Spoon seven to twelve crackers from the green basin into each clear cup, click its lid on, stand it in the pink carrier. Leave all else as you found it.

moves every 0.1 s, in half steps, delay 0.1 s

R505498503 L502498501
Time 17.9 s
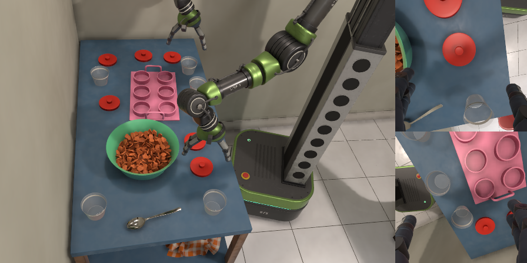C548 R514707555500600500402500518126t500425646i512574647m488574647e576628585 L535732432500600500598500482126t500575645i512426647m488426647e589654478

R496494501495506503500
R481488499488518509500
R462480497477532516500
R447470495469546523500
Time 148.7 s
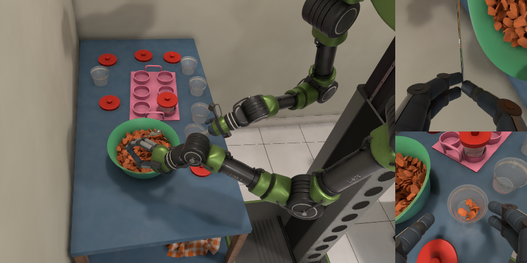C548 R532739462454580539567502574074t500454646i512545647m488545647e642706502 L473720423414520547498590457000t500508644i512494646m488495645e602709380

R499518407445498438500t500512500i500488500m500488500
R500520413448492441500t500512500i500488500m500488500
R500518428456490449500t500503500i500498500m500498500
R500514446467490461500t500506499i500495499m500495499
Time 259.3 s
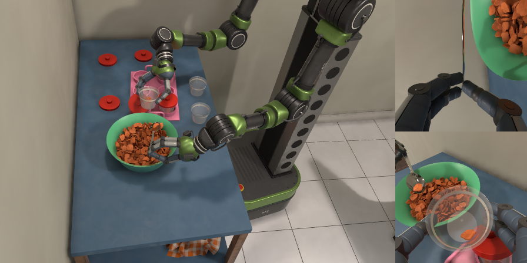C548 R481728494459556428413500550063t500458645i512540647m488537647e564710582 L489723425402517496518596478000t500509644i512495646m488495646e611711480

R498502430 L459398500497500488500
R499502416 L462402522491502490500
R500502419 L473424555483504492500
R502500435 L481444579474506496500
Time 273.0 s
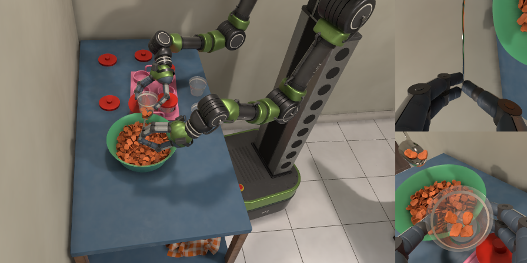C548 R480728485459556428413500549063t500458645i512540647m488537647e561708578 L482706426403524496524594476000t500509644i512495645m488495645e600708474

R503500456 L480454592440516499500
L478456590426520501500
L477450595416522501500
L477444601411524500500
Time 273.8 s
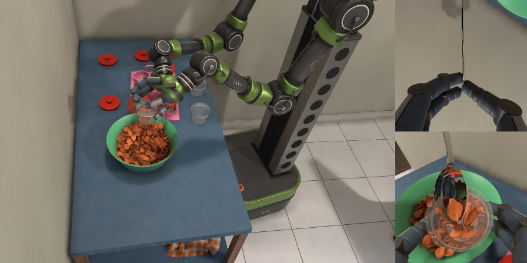C548 R480729475459556428413500550063t500458645i512540647m488537647e559706574 L473689458403523498512542410000t500509644i512495646m488495645e601710487

L498484598433518503500
L500494572449514501500
L501498543469508502500
L502496516488504501500
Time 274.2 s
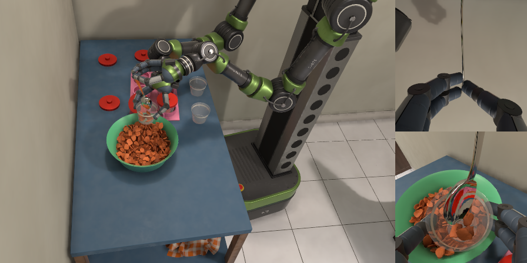C548 R480729475459556428413500550063t500458645i512540647m488537647e559706574 L472686475403523499501501400000t500509644i512495646m488495645e604711491

L502476485509498502500
R501498504 L502454452527494501500
R503496518 L503436406549488500500
R501496537 L504440363564484498500
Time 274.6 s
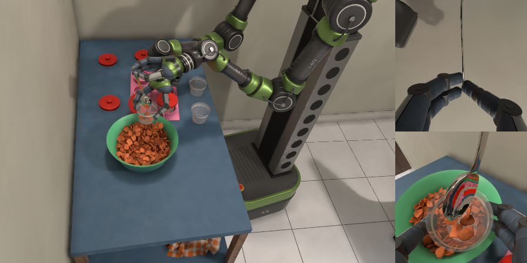C548 R480729476459556428413500550063t500458645i512540647m488537647e559706574 L472683475402522499501501400000t500509644i512495646m488495645e603710491

R502496557 L502478324568484499500
R502496570 L497528305564486500500
R503496576 L486578318554492502500
R503496576 L477610347544498503500
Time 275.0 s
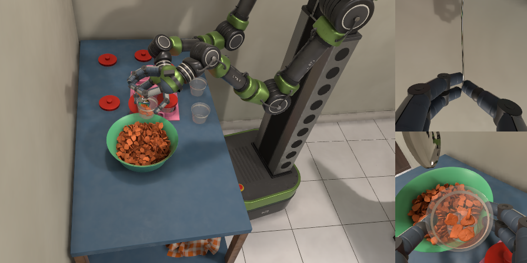C548 R480728483459556428413500549063t500458645i512540647m488537647e561708577 L472678449403522499509537407000t500509644i512495646m488495645e594707483

R503494565 L467628374536502505500
R501496553 L465640391534502505500
R500496533 L472652410540498502500
L481656428545494499500
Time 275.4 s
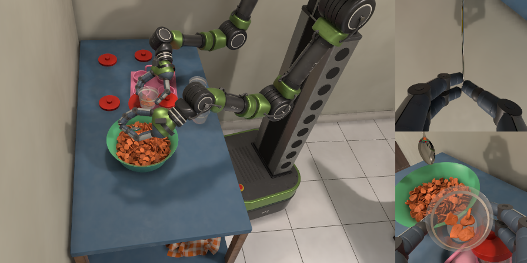C548 R480728495459556428413500550063t500458645i512540647m488537647e564709582 L467698424402519505508558419000t500509644i512495646m488495645e593706473

L492646454545492497500
L499624480536492497500
L504590509
R503498503 L504560532504498499500
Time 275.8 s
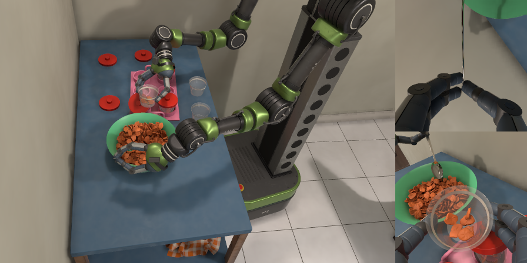C548 R480728496459556428413500550063t500458645i512540647m488537647e565710583 L465723414402518506510576436000t500509644i512495645m488495645e591704468

L505536550492500500500
L503526561485502500500
L504512569484502500500
L505508573484504500500
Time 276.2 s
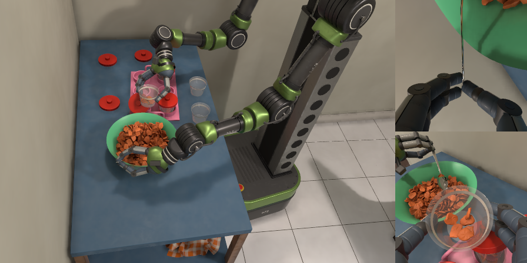C548 R480728497459556428413500550063t500458645i512540647m488537647e565710583 L465731420402518505511576436000t500509644i512495646m488495645e594705472

L504504565
L507506552500500500500
L507504533512498499500
L508502514520496499500
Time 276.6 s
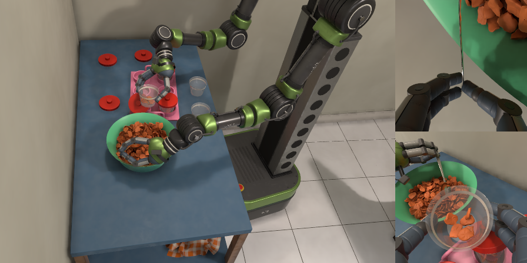C548 R480728497459556428413500550063t500458645i512540647m488537647e565710583 L466733431402519505510572431000t500509644i512495646m488495645e597708477

L506494500527494499500
L508490490529494499500
L508484483532494498500
L509484479532494498500t500475486i500519490m500525485
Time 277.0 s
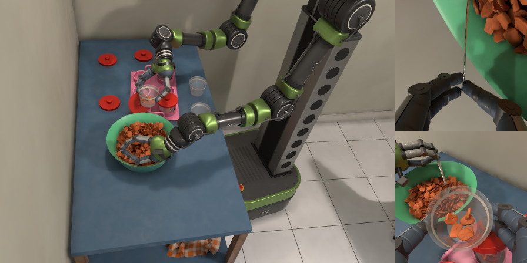C548 R480728497459556428413500550063t500458645i512540647m488537647e565710583 L467733432402519505512580442000t500509644i512496645m488494646e598708477

L513482478534492497500
L519482477534492497500
L535480474534490497500
L553478474532490498500
